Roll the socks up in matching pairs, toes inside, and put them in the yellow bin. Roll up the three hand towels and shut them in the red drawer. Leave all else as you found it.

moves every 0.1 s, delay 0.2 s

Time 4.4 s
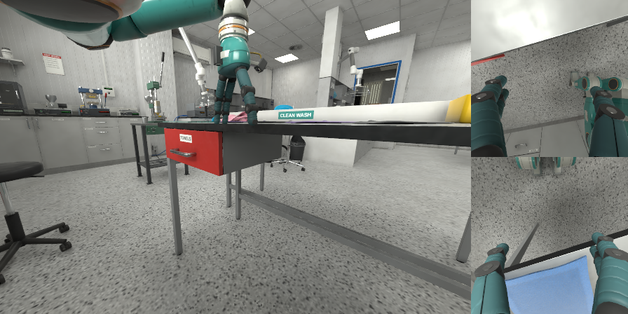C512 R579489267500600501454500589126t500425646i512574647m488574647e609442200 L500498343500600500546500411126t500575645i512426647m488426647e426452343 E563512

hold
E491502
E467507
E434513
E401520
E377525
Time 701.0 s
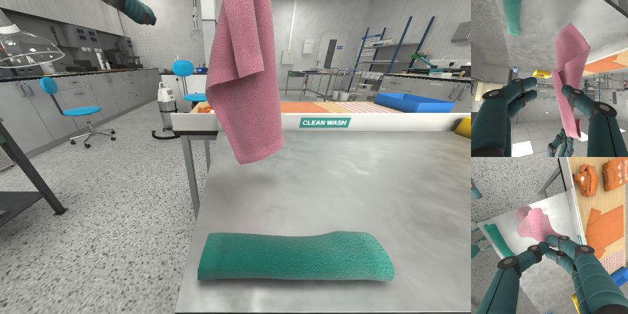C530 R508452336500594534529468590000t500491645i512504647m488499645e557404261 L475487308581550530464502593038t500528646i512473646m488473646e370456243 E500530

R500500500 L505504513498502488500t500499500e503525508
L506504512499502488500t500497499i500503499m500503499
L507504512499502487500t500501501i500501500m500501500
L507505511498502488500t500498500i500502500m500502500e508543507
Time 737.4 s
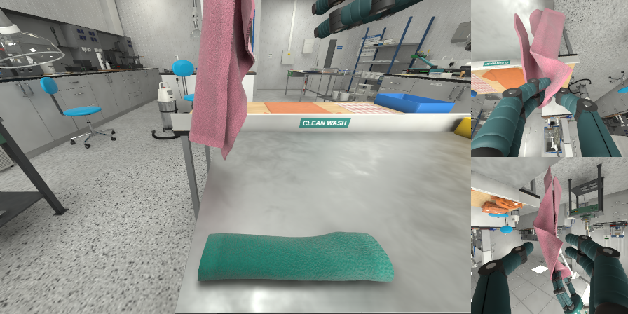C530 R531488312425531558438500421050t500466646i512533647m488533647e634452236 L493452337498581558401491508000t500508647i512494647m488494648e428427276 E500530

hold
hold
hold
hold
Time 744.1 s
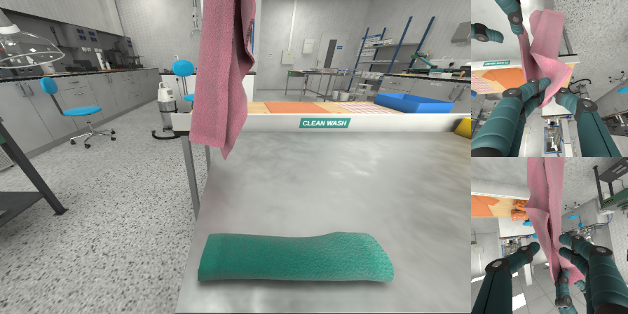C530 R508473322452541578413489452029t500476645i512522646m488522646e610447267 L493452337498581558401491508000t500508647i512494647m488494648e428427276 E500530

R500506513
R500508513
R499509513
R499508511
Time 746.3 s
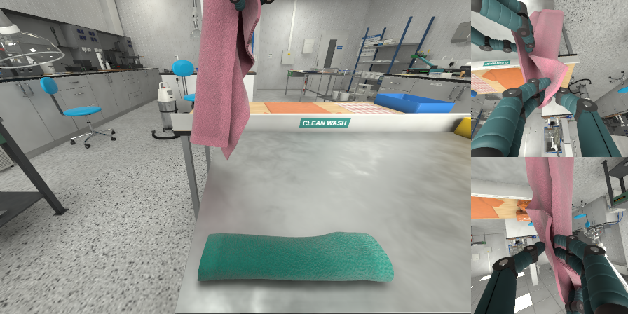C530 R505478332458541581410489458011t500486645i512514646m488514647e604451272 L493452337498581558401491508000t500508647i512494647m488494648e428427276 E500530

R497500499500502500500t500505500i500495500m500495500
R499500499500502500500t500505500i500495500m500495500
R500500499500502500500t500505500i500495500m500495500
R500500500500502500500t500506500i500494500m500494500
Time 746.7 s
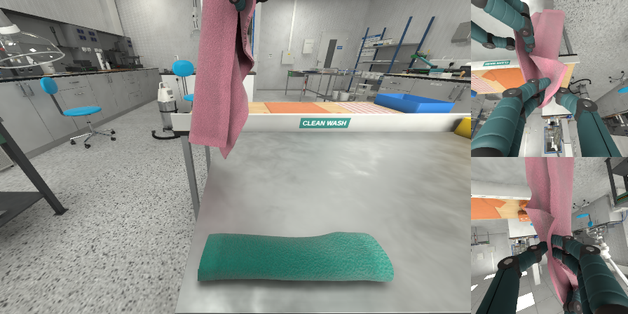C530 R505478331460541582409489461000t500491646i512509647m488508647e602451273 L493452337498581558401491508000t500508647i512494647m488494648e428427276 E500530

R500500500500502500500t500504499i500494499m500493499
Rt500502499i500493499m500492499
Rt500508497i500494497m500493497
Rt500512495i500492496m500491496
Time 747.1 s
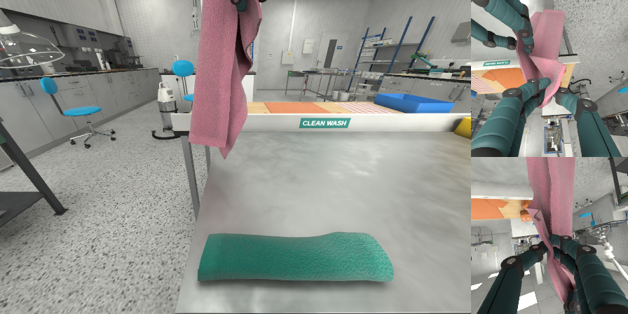C530 R505478331462541583408489463000t500491647i512507648m488507649e601451274 L493452337498581558401491508000t500508647i512494647m488494648e428427276 E500530

Rt500514494i500491496m500491495
Ri500491496
hold
hold
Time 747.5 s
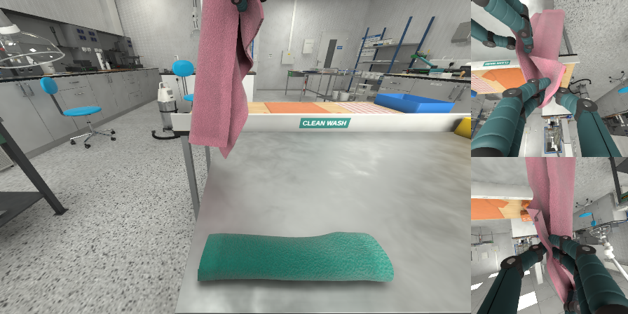C530 R505478331462541583408489464000t500491647i512506648m488506648e601451274 L493452337498581558401491508000t500508647i512494647m488494648e428427276 E500530

hold
hold
hold
hold
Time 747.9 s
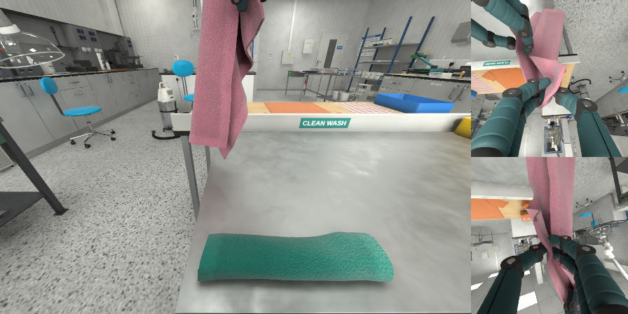C530 R505478331462541583408489464000t500492647i512506648m488506648e601451274 L493452337498581558401491508000t500508647i512494647m488494648e428427276 E500530

hold
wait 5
R502498501500498497500 L499500501500503502500
R505496503500497494500 L497501502501506504500
R507494506501495490500 L495502504502509507500
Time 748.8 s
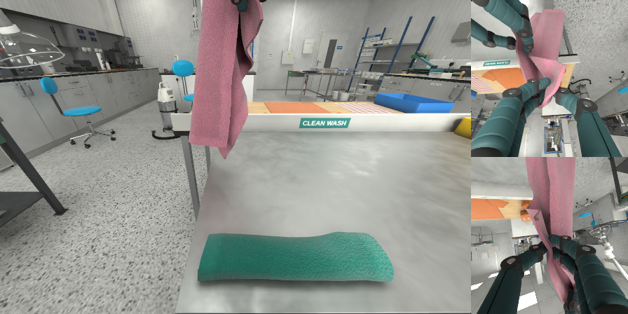C530 R505478331462541583408489464000t500492647i512506648m488506648e601451274 L493452337498581558401491508000t500508647i512494647m488494648e428427276 E500530

R508494507501493487500 L494503505502512509500
R509493507501493486500e504480492 L494503505502513509500
R509492507501493485500 L494504505502513509500
R508492507500493485500 L494504505502513509500
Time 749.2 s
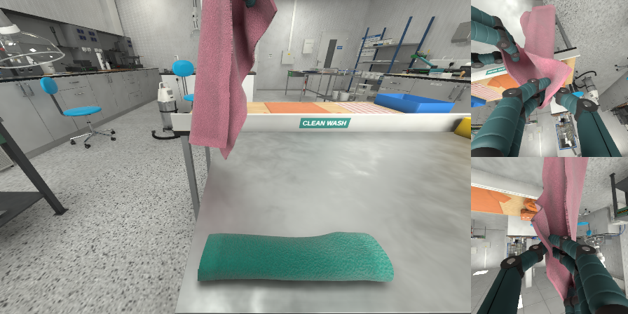C530 R508476334463546580411505456000t500492647i512506648m488506648e603446272 L491453339498580560405480523000t500508647i512494647m488494648e426427276 E500530

R507492507500492485500 L494502505503513509500
R507493508501492486500 L495503505502513510500e493499497
R507493507501493486500 L495503506502513510500
R506492507501493485500 L496502505502513509500
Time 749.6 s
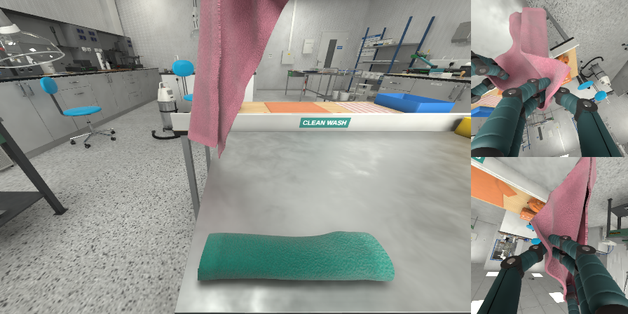C530 R511472336465553577418522447000t500492647i512506648m488506648e603438269 L488454341499578563413468538000t500508647i512494647m488494648e422428276 E500530

R505493507501492485500 L496504505502513509500
R504493507501493486500 L496504505503512509500
R504492507501493486500 L496503506503512509500
R504493507501493485500 L496503505502513509500
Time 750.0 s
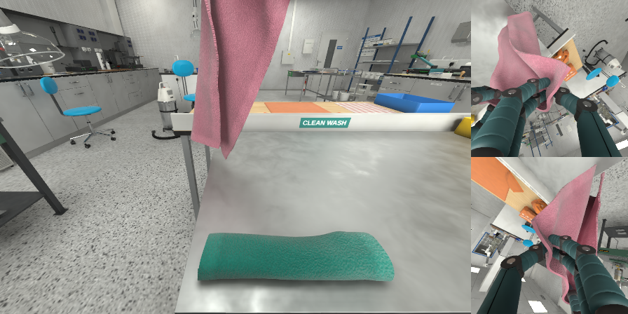C530 R514469340469559574433542439000t500492647i512506648m488506648e602434268 L486455344501575566430453554000t500508647i512493647m488495648e420429276 E500530

R503493507501493485500 L497503505502513509500
R502493507501493486500 L497503505502513509500
R503493507501493486500 L497503506502513509500
R504493507501492485500 L497503506503513509500
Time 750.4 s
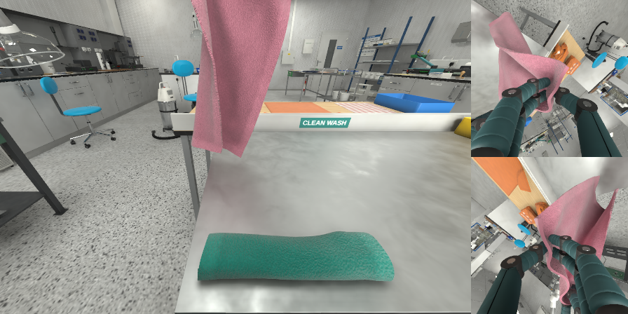C530 R516466343474563573449555434000t500492647i512506648m488506648e598430268 L485457346503574568447444563000t500508647i512493647m488495648e417430275 E500530

R503492507501492485500 L498502505503513509500
R502493507501493486500 L498503505502513510500
R502492507501493486500e488491501 L498503505502513510500
R501493507501493486500e487491501 L498503506502512509500
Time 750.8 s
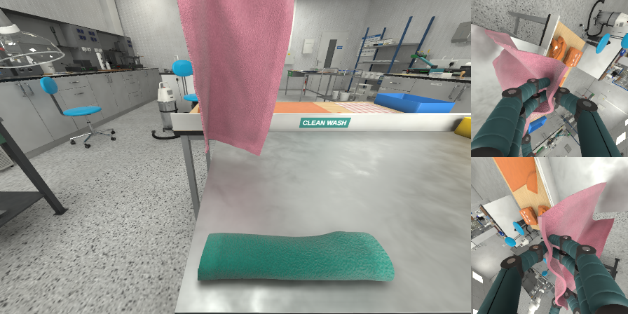C530 R517463346481568571472566430000t500492647i512506648m488505648e594427269 L484458349507572569471435570000t500508647i512493647m488495648e415431275 E500530

R501493507501493486500 L498503505502512508500
R501495505501494488500 L498502504502510507500
R500496504500496492500 L499502503502507505500
R500497502500498496500 L500501502501504503500
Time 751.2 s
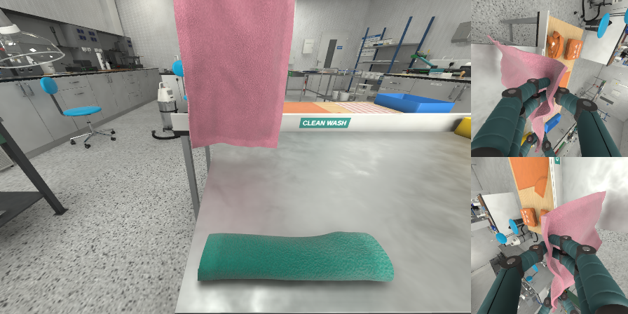C530 R518460349488570570494570429000t500492647i512507648m488505647e589424269 L483459351510571570494430571000t500507647i512493647m488495648e413433275 E500530

hold
hold
hold
hold
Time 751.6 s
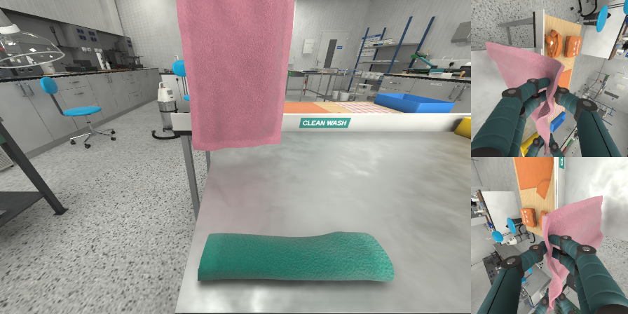C530 R518459350490571570500571429000t500492647i512507648m488505647e587423270 L483460352511570570500429571000t500507647i512493647m488495648e413433275 E500530

hold
hold
hold
hold
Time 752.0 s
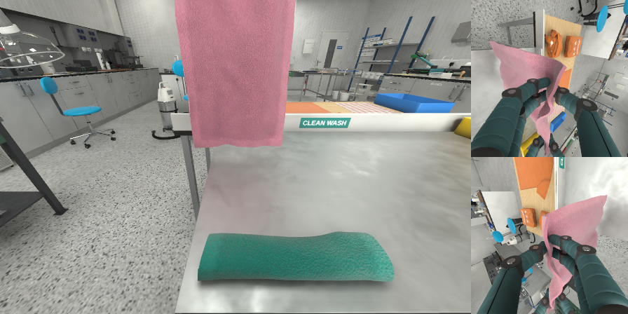C530 R518459350490570570500571429000t500492647i512507648m488505647e587423270 L483460352510570570500429571000t500507647i512493647m488495648e413433275 E500530

hold
hold
hold
hold
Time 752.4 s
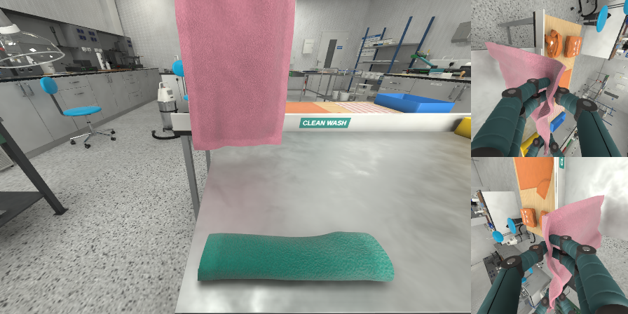C530 R518459350489570570500571429000t500492647i512507648m488505647e587423270 L483460352510570570500429571000t500507647i512493647m488495648e413433275 E500530

hold
hold
B499498500
B499495500
